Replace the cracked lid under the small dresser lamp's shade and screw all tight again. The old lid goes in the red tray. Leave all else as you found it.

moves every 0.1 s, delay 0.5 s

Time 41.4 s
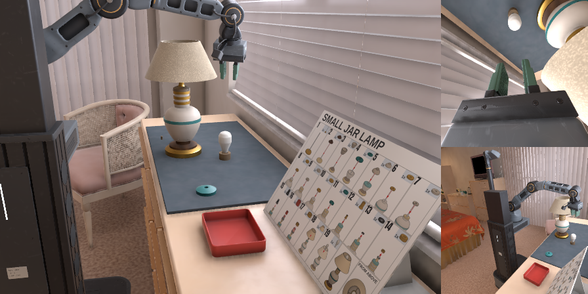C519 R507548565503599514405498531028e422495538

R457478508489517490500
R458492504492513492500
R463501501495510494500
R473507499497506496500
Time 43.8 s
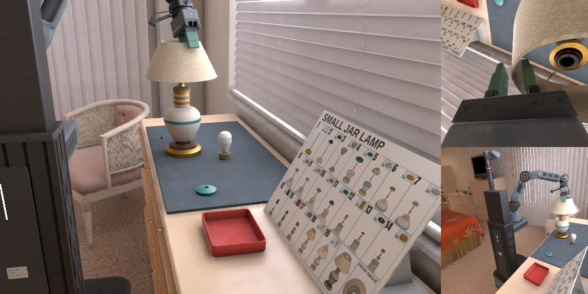C519 R477534568524589461452546575028e395476542

R500500500
hold
hold
hold
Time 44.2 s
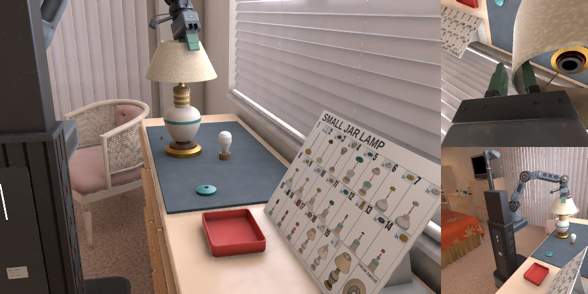C519 R477535567524589462452546575028e395476542

hold
hold
hold
hold
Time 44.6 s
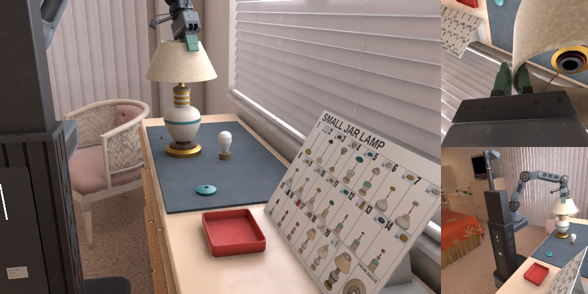C519 R477535567524589462452546575006e395476542

R500494500
R500485500
R500475500
R500469500
R500468501
R499470502
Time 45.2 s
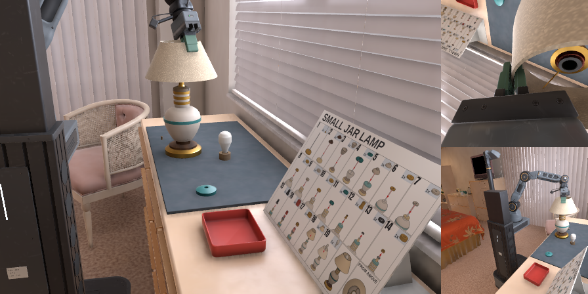C519 R477535567524589462452545575005e395476542

R496472510
R493475521
R489479536
R486484547
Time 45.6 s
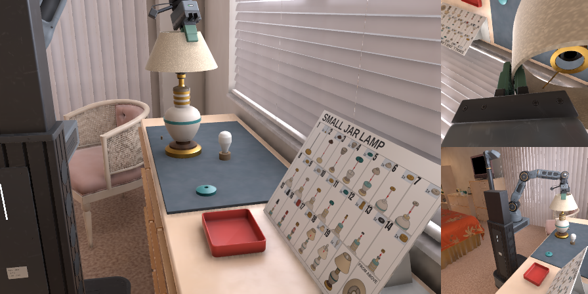C519 R477525567525589462452546575005e394475541

R486494554
R487506557
R490520555501501500500
R493532551
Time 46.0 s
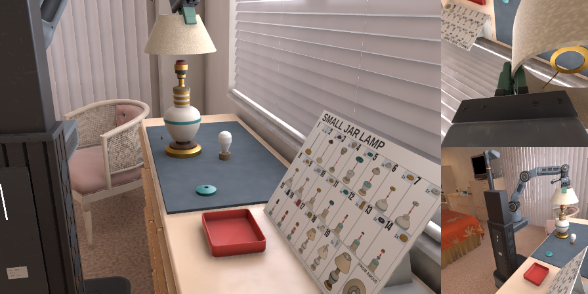C519 R475512574524589461452546575005e395477545

R496542544
R498548537500501500500
R500553529
R501556523
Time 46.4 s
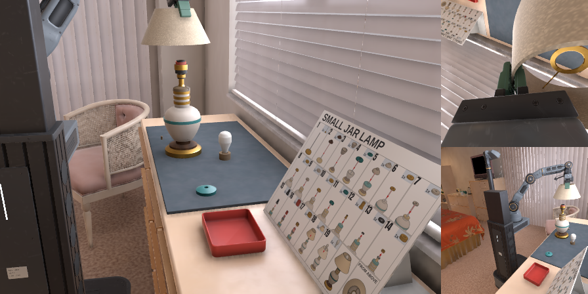C519 R470511597524589461452546575005e400486560

R500559517501501500500
R500559513
R499560508
R497560504500501501500
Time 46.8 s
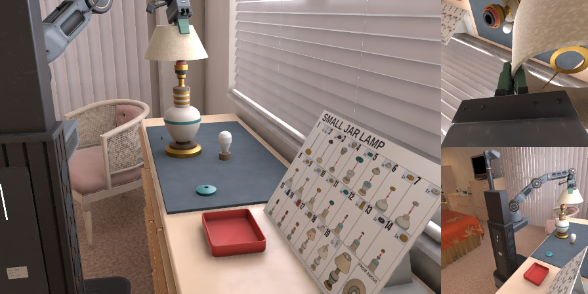C519 R468529615524589461454546576005e403498571

R495560499
R495559497501501500500
R493556494
R492551493
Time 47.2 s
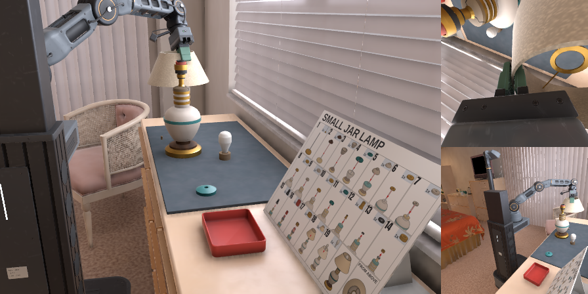C519 R469555622524589461455546577005e405505576

R494542495500501500500
R496534497
R498523499
R499515499
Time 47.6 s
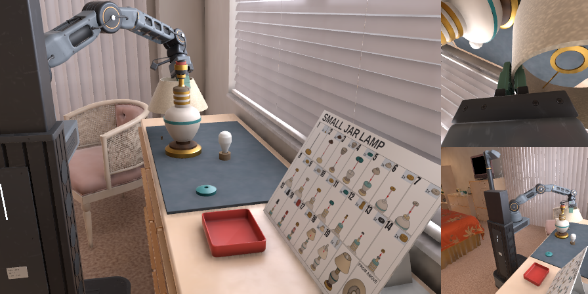C519 R467581622523589460456546577005e406511578

R500507500
hold
R500499500
hold
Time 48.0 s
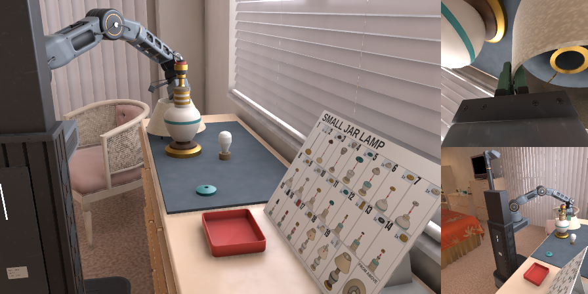C519 R464599620522589460457546578005e408516580

hold
R500501500501500501500
R500503500502500502500
R500504500
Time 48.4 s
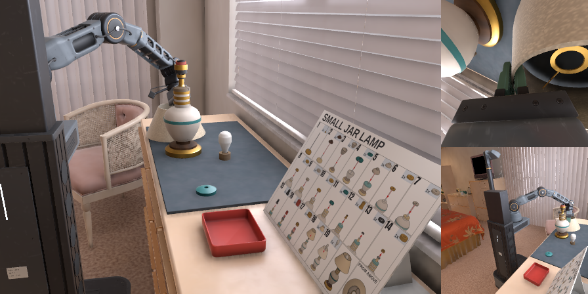C519 R464601620522589460457546578005e408517581

R499504500
R499504500
R500504500
R500503500
R500500500
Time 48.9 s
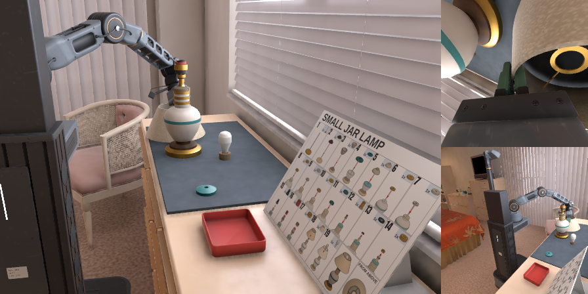C519 R464602620521590461456544578005e408517580

hold
hold
hold
hold
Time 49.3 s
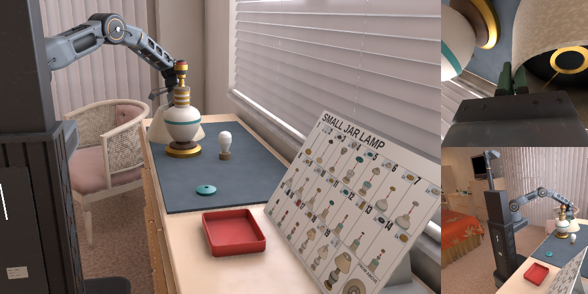C519 R464604620521590461456544578005e408518581

hold
R500500500500500500523
hold
hold
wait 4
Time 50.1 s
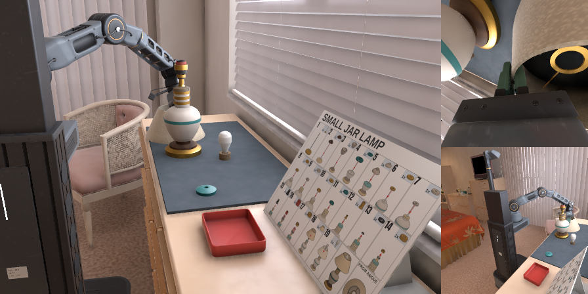C519 R464604620521590461456544578007e408518581

hold
R499494503
R497487506
R495479509
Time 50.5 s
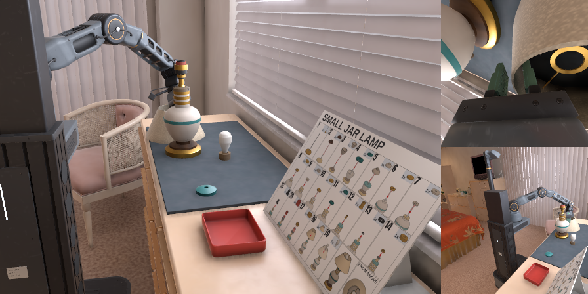C519 R464604620521590461456544578028e408518581

R493472511500501500511
R492466512503507498500
R492461509506515495500
R495455501509527492500
R498452493512537490500
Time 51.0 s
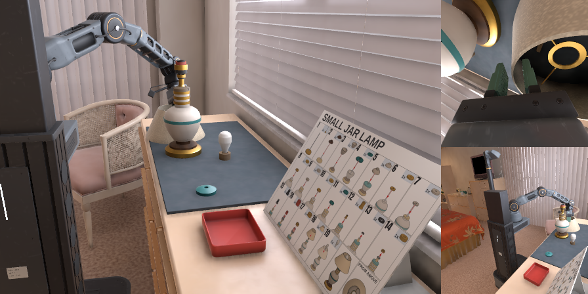C519 R463598622521590461456544578028e407516581

R500452491514543489500
R500455491514545489500
R501458492514546489500
R501460491514547491500
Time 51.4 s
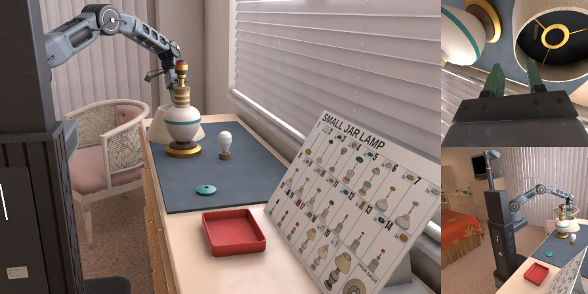C519 R460582626519591464478539589039e404508578

R501462489513547493500
R503464486512548494500
R504467482511548495500
R504470477510548496500
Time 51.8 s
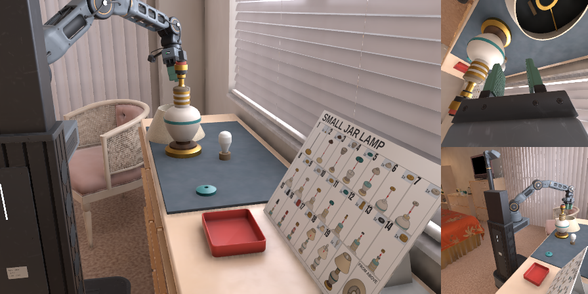C519 R460564622514595472537521591039e402499572

R506474470509549497500
R507479465509549498500
R508484460508546499500
R508489458507542501500
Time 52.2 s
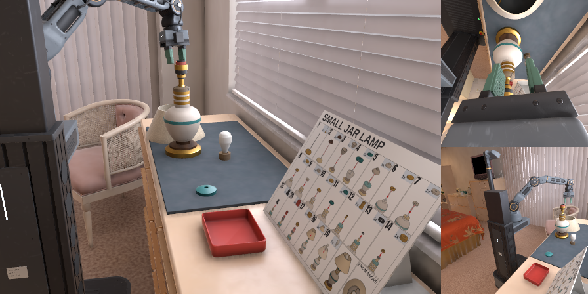C519 R461546616508598484593498537039e400488562

R508495462505534501500
R508499467503525501500
R506502475502517501500
R504503481501511501500
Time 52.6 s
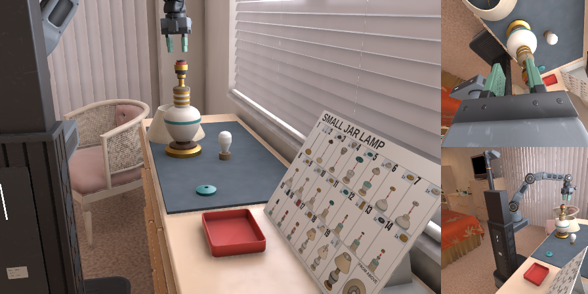C519 R463537601503600494594495466039e397480550

R502505490
R501505497500501500500
R500504500
hold
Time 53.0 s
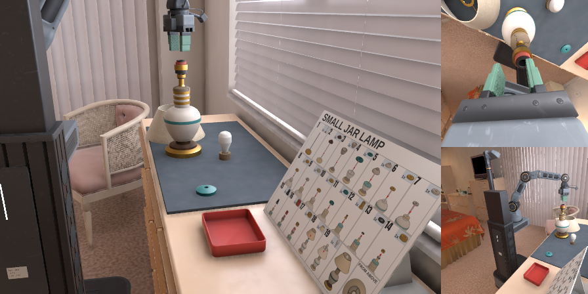C519 R466536586500600499573499431039e395476542

R500500500500500500500
hold
R500501500
R500506500
